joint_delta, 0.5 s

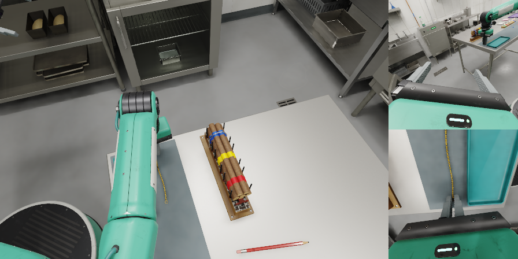R joints -35 98 34 113 -84 86 163, 463 -495 874, 0 0 -100, -70 71 0, 7. L joints 52 5 -8 98 76 -88 127, 648 28 1076, 20 -95 -25, -91 -8 -41, 110. Torso joints 499. Camera 199 -746 1518, 49 22 -84, 38 -93 -3

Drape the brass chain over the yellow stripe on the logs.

R547496502535448574406493 L500500500501500500500500
